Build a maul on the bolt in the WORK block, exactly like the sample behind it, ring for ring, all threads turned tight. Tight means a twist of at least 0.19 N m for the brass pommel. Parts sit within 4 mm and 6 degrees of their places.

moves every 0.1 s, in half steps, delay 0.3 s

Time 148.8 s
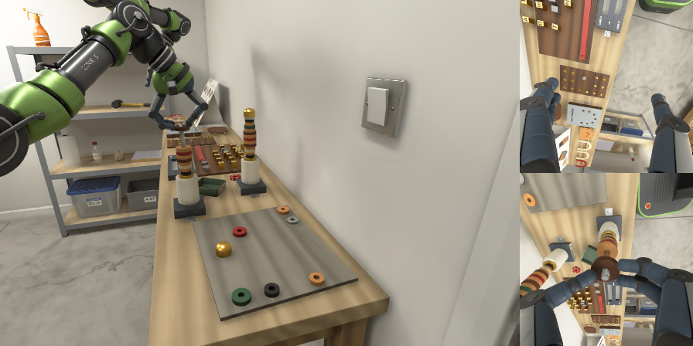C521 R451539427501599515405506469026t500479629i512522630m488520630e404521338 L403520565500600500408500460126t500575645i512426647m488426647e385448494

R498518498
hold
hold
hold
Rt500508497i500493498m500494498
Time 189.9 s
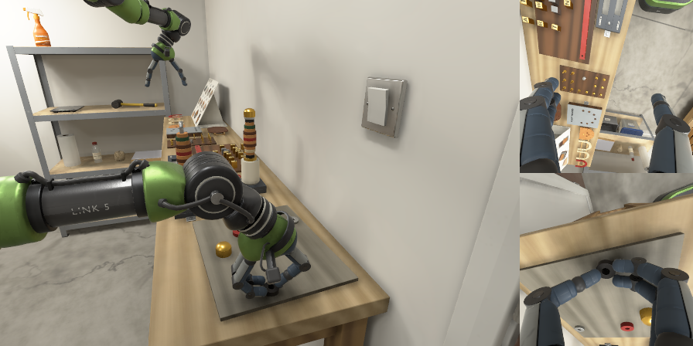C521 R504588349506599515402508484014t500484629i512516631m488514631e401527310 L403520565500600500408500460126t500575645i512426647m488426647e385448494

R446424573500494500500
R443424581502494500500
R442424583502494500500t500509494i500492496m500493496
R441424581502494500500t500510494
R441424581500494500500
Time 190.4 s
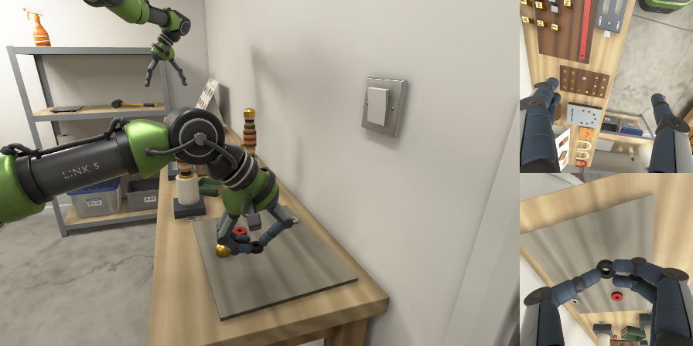C521 R494570364506599515402509480014t500484629i512516631m488514631e398528310 L403520565500600500408500460126t500575645i512426647m488426647e385448494

R440424583500494502500
R440424583502494502500
R440426583502494502500
R441426581
R443424581500494500500
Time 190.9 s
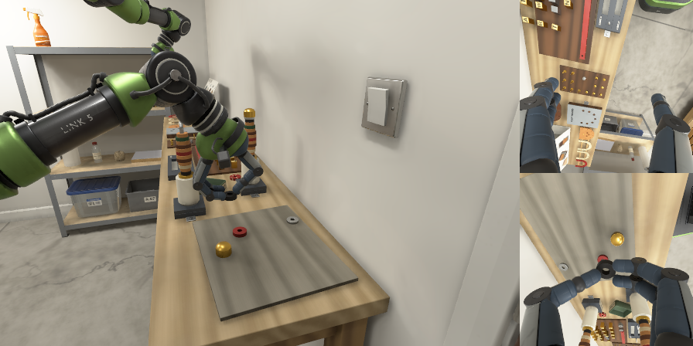C521 R481554383505599515403509476014t500484629i512516631m488515631e400527314 L403520565500600500408500460126t500575645i512426647m488426647e385448494

R442424583500494500500
R440424583500494500500
R440428585502494502500
R438434586502494502500
R436446588
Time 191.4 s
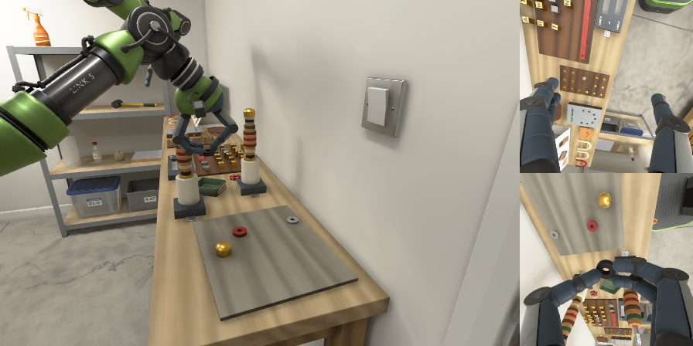C521 R469538402505599515404509472014t500484629i512516631m488515631e404525324 L403520565500600500408500460126t500575645i512426647m488426647e385448494

R433462590500496500500
R438478584
R446490573
R461500551
R478508527
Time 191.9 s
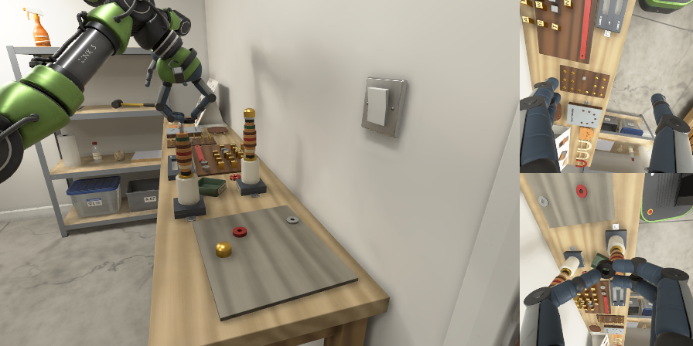C521 R456529419504599515405509469014t500484629i512516631m488515631e406521338 L403520565500600500408500460126t500575645i512426647m488426647e385448494

R491508509
hold
R499502496
hold
hold
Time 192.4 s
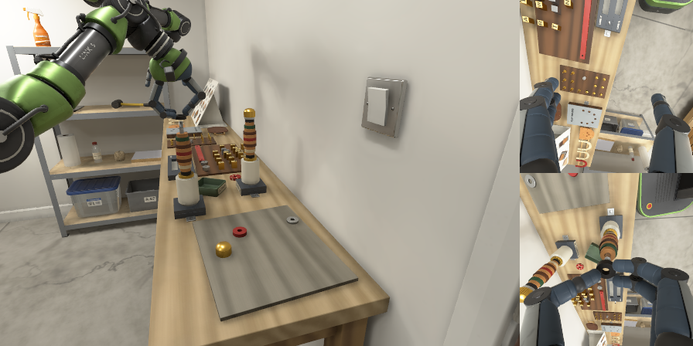C521 R451530427504599516405509469014t500484629i512516631m488515631e405520342 L403520565500600500408500460126t500575645i512426647m488426647e385448494

hold
R498502498
R498506498
R498508498
R498510498
R498508498
R500506498
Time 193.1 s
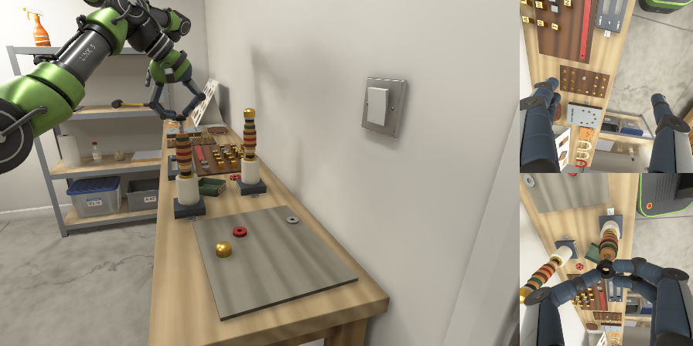C521 R451531427504599516405508469014t500484629i512516631m488515631e405520342 L403520565500600500408500460126t500575645i512426647m488426647e385448494

hold
hold
R499498496
hold
R499500496
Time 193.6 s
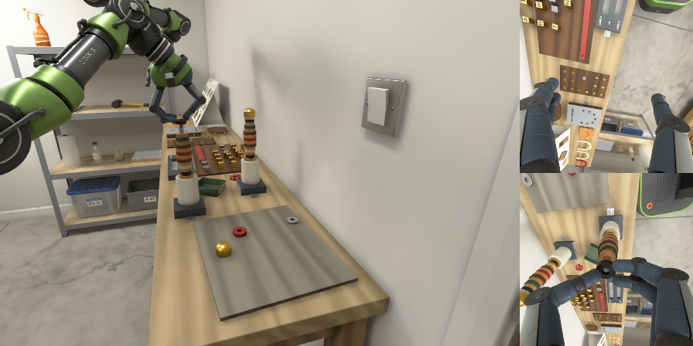C521 R451533427504599516405508469014t500484629i512516631m488515631e405520341 L403520565500600500408500460126t500575645i512426647m488426647e385448494

R498510498
R498520498
R498528498
R499530496
R499522496
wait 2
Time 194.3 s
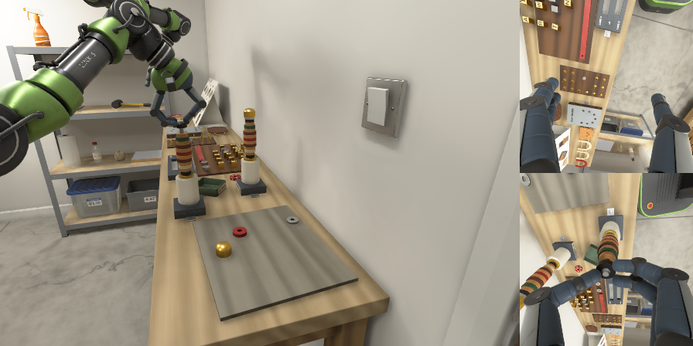C521 R451536427504599516405508469014t500484629i512516631m488515631e404521339 L403520565500600500408500460126t500575645i512426647m488426647e385448494

hold
Rt500507496i500493497m500495498
Rt500503499i500498499m500498499
Rt500499500i500501500m500501500
Rt500498500i500502500m500502500
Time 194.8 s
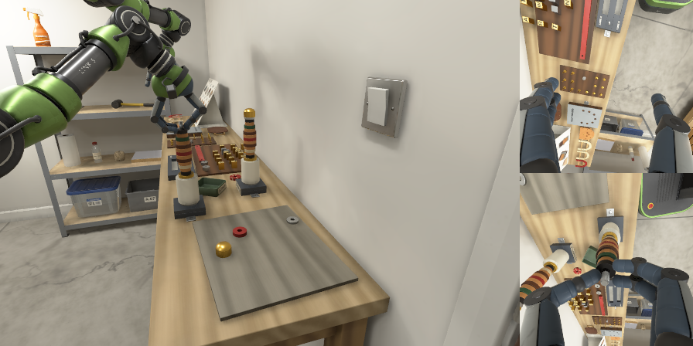C521 R451539427504599516405508469014t500484629i512516631m488515631e404521339 L403520565500600500408500460126t500575645i512426647m488426647e385448494

Rt500496500i500504500m500504500
Rt500495500i500505500m500505500
Rt500491500i500508500m500509500
Rm500508500
hold
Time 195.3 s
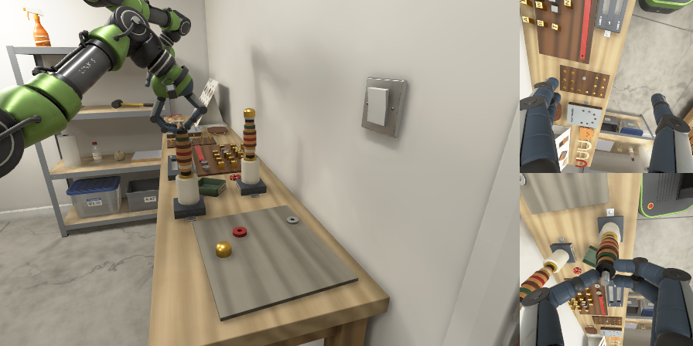C521 R451539427504599516405508469021t500481629i512519631m488518631e404521339 L403520565500600500408500460126t500575645i512426647m488426647e385448494

hold
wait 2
R499496496
R501488490
R507480479
R519482450
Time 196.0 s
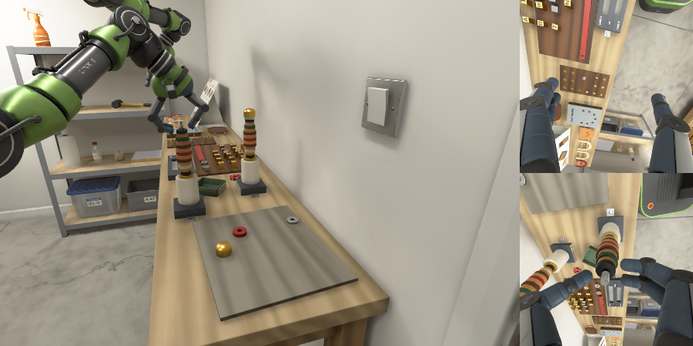C521 R451539427504599516405508469035t500474629i512526631m488525631e404521339 L403520565500600500408500460126t500575645i512426647m488426647e385448494

R536494424
R563520424498506500500
R587544441498512500500
R602564463496518499500
R610574479494520499500
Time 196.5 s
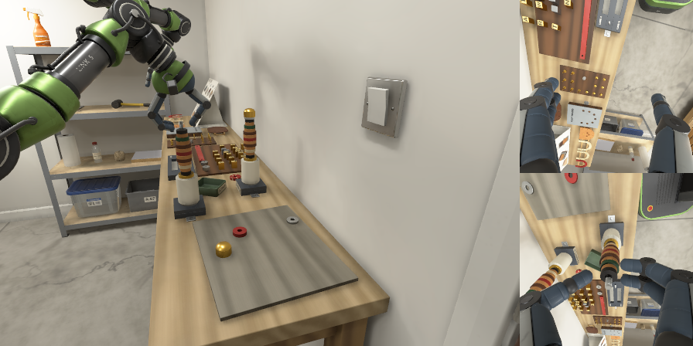C521 R456536418504599516405509469035t500474629i512526631m488526631e405523333 L403520565500600500408500460126t500575645i512426647m488426647e385448494

R611576487494520497500
R611578487496520497500
R611576487496520497500
R611576487496520497500
R611576487496518497500
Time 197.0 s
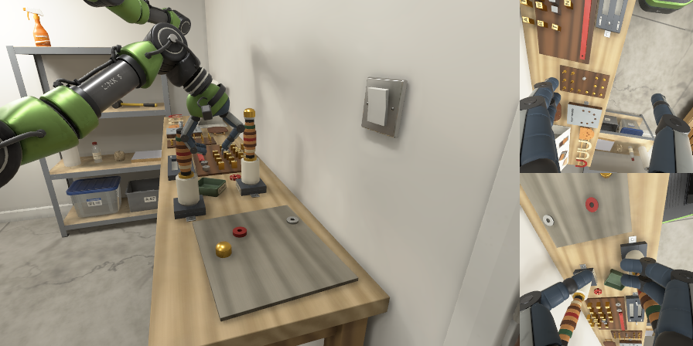C521 R481553412506599511402508483035t500474629i512526631m488526631e411522334 L403520565500600500408500460126t500575645i512426647m488426647e385448494

R611576487496518497500
R611578489496518497500
R606576490496518497500
R590570490496514497500
R568560491498510498500
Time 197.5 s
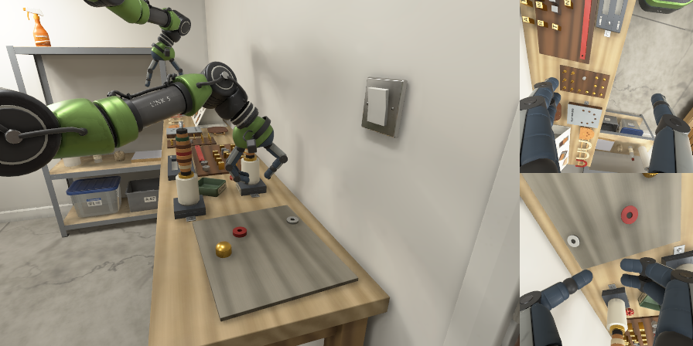C521 R505570409507599507400508497035t500474629i512526631m488526631e424515341 L403520565500600500408500460126t500575645i512426647m488426647e385448494

R539544493
R517530494
hold
R498504498
hold
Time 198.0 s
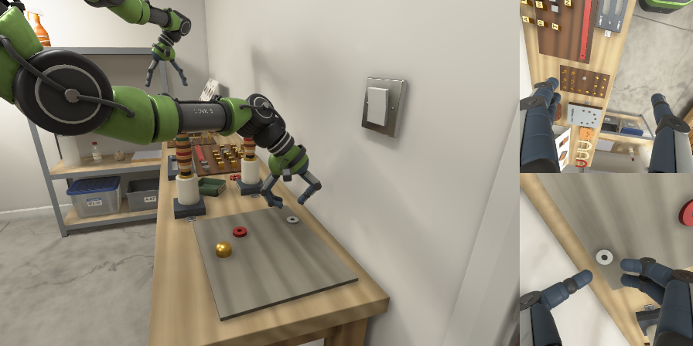C521 R519583408508600505400508504035t500474629i512526631m488526631e435506348 L403520565500600500408500460126t500575645i512426647m488426647e385448494

hold
hold
R498506498500504500500
R498514498500508500500
R498528498500512500500
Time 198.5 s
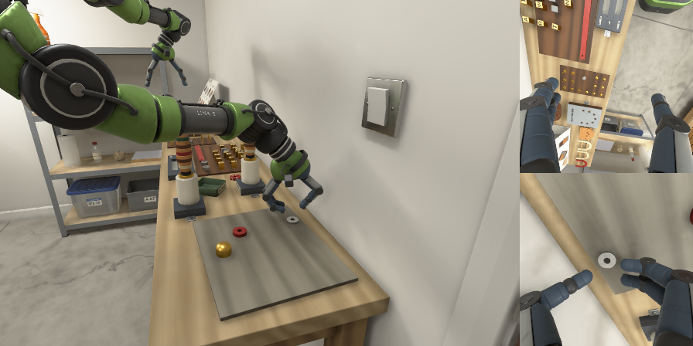C521 R519583408509599505400509504035t500474629i512526631m488526631e436506348 L403520565500600500408500460126t500575645i512426647m488426647e385448494

R499536496500514500500
R499534496
R497524495
R497512495
hold
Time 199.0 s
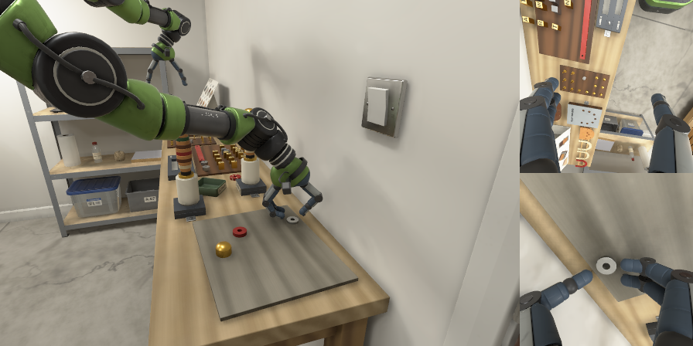C521 R520590408509600504401508512035t500474629i512526631m488526631e439501352 L403520565500600500408500460126t500575645i512426647m488426647e385448494

hold
hold
hold
hold
hold
hold
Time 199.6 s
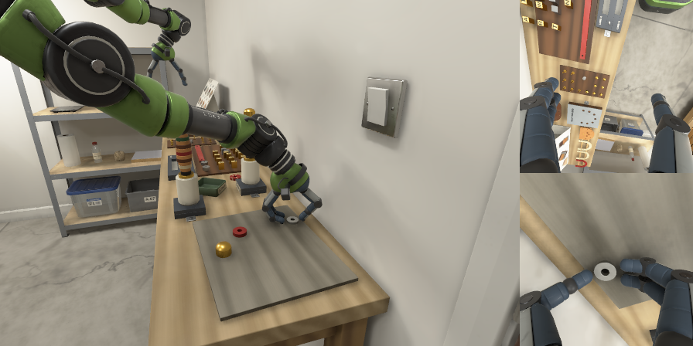C521 R519591408509600504401508512035t500474629i512525630m488526631e440500353 L403520565500600500408500460126t500575645i512426647m488426647e385448494

hold
hold
R497496494i500500501
R497496492
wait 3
Rt500504501i500496500m500496500
Rt500511501i500488500m500488500
Rt500511501i500488500m500488500
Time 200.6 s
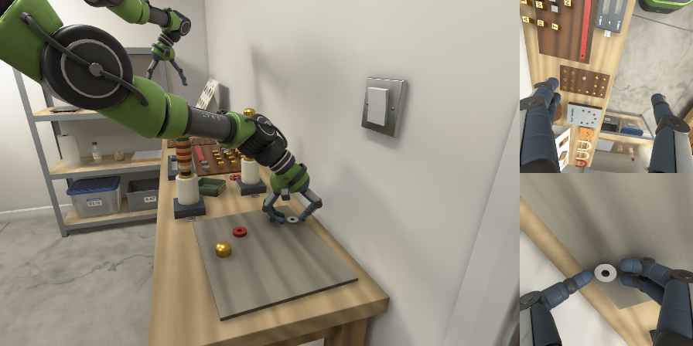C521 R519591407509600504401508512034t500474629i512525631m488525631e440501353 L403520565500600500408500460126t500575645i512426647m488426647e385448494

Rt500511500i500489500m500488500
Rt500501498i500501499m500500498
Rt500500497i500502498m500500497
Rt500501496i500501497m500499496
R499486496t500507497i500494498m500493498
R494468497
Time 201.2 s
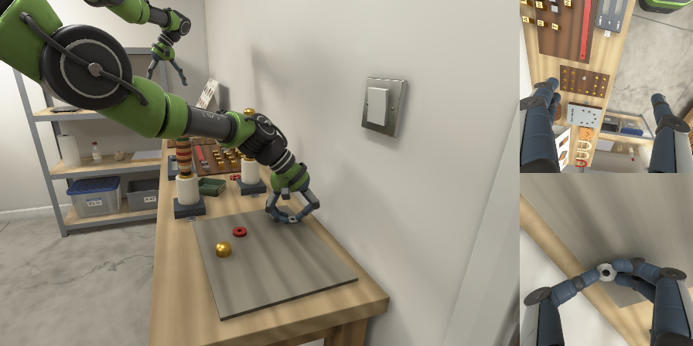C521 R519591407509600504401509512017t500483630i512516631m488518632e440501353 L403520565500600500408500460126t500575645i512426647m488426647e385448494

R482442500500498498500t500508499i500493499m500492499
R463422505500492498500t500509497m500492497
R440408512500486500500t500510496i500493497
R423404516500482500500t500510494m500491496
R412402520500480500500t500511494i500492496
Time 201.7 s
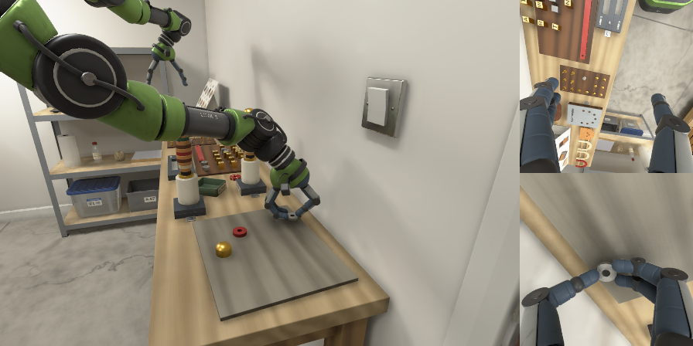C521 R517584408510599504401509511017t500483630i512515631m488517632e434507348 L403520565500600500408500460126t500575645i512426647m488426647e385448494

R410404522500478500500
R410404522500478502500t500512493m500490495
R410404522500478502500i500491495
R410404522500478502500t500513493m500489495
R410404522500478500500
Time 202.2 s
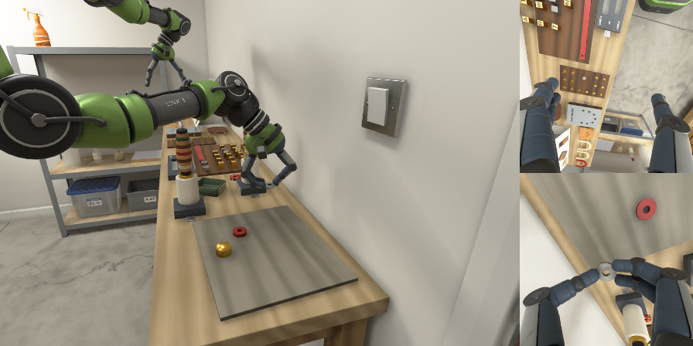C521 R501565412509599505400510498017t500483630i512515631m488517632e421516342 L403520565500600500408500460126t500575645i512426647m488426647e385448494

R410404522500480502500
R410404524500480502500
R406408524500478502500
R402418525500478500500
R396436526500482500500
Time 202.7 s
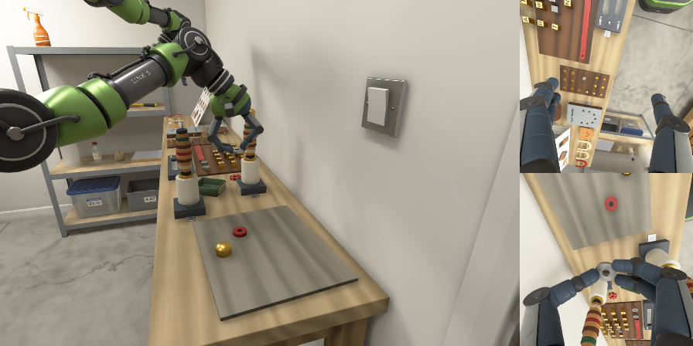C521 R480542418508599507402509480017t500483630i512515631m488517632e414518342 L403520565500600500408500460126t500575645i512426647m488426647e385448494

R391454528t500513492i500490494
R400476525500494502500
R417490519t500512493i500491495m500490496
R448504511t500510495i500492496m500492497
R475508503
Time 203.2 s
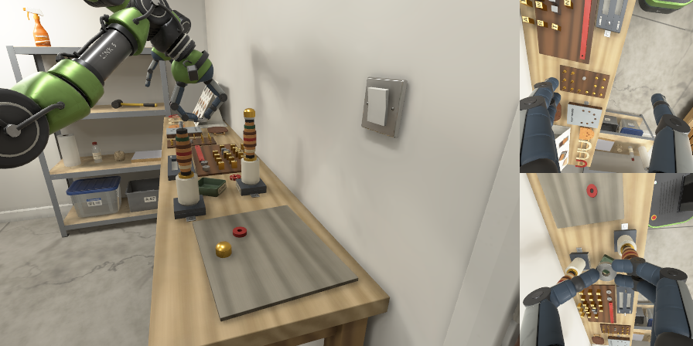C521 R460530424507599508405509469017t500483630i512515631m488517632e408518345 L403520565500600500408500460126t500575645i512426647m488426647e385448494

R492508499
hold
hold
hold
hold
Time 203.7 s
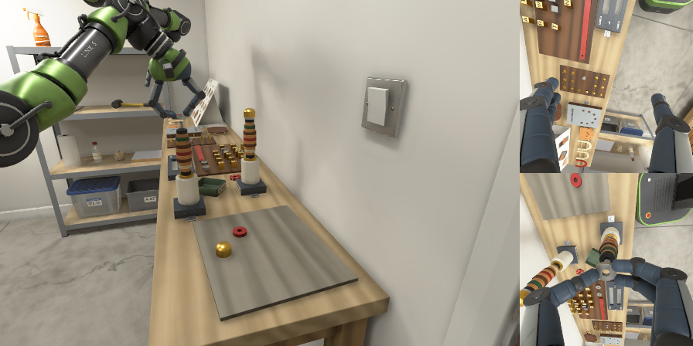C521 R451530426507600507405509469017t500483630i512515631m488517632e405519345 L403520565500600500408500460126t500575645i512426647m488426647e385448494

hold
hold
R500500498
hold
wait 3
R499500496
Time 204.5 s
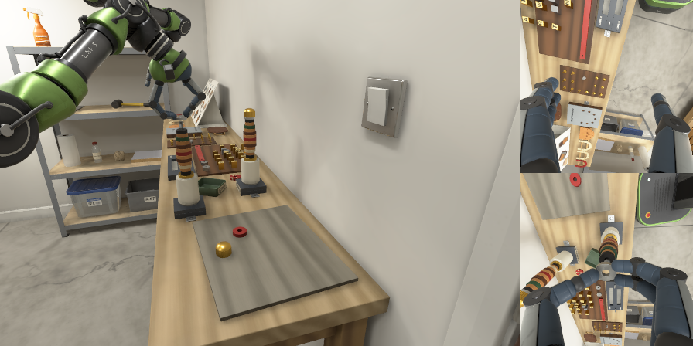C521 R451531427506600508405509468017t500483630i512515631m488517632e405519345 L403520565500600500408500460126t500575645i512426647m488426647e385448494

R499504494
R499506494
R499508494
R499508496
R499508496
Ri500492495m500493497
hold
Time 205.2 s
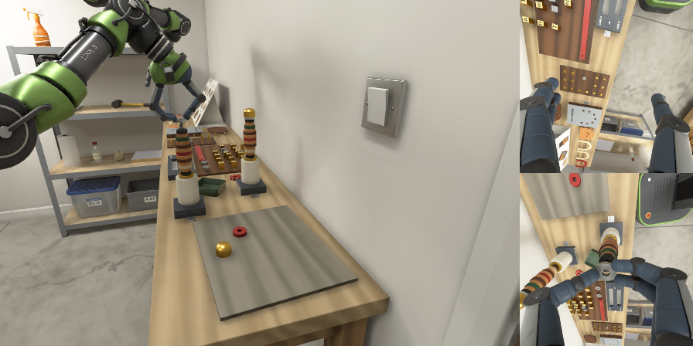C521 R451533426506600508405509468017t500483630i512515631m488517632e405519344 L403520565500600500408500460126t500575645i512426647m488426647e385448494

hold
R498506498
R498512498
R498518498
R498518498
